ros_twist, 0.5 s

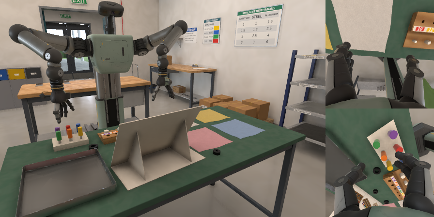R 464 -412 178, 0 0 -100, -90 43 0, 70, tips 0 -45 145, 23 43 147, 0 43 147, -23 102 130. L 427 228 195, 0 0 -100, 0 -100 0, 126, tips 0 76 145, 23 -74 147, 0 -74 147, -23 -74 147. Base. Camera 1600 -456 537, -82 48 -30, 50 86 0

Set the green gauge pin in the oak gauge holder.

right_twist: {linear: {x: -0.010, y: -0.036, z: -0.050}, angular: {x: 0.01, y: -0.01, z: 0.57}}
right_gripper: {position: 0.055}
right_thumb: {thumb_x: 0.000, thumb_y: 0.013, thumb_z: 0.000}
right_index: {index_x: 0.000, index_y: -0.011, index_z: 0.000}
right_middle: {middle_x: 0.000, middle_y: -0.011, middle_z: 0.000}
right_ring: {ring_x: 0.000, ring_y: 0.000, ring_z: -0.001}
left_twist: {linear: {x: 0.000, y: 0.000, z: 0.000}, angular: {x: 0.00, y: 0.00, z: 0.00}}
left_gripper: {position: 0.126}
left_thumb: {thumb_x: 0.000, thumb_y: 0.000, thumb_z: 0.000}
left_index: {index_x: 0.000, index_y: 0.000, index_z: 0.000}
left_middle: {middle_x: 0.000, middle_y: 0.000, middle_z: 0.000}
left_ring: {ring_x: 0.000, ring_y: 0.000, ring_z: 0.000}
cmd_vel: {linear: {x: 0.000, y: 0.000}, angular: {z: 0.000}}
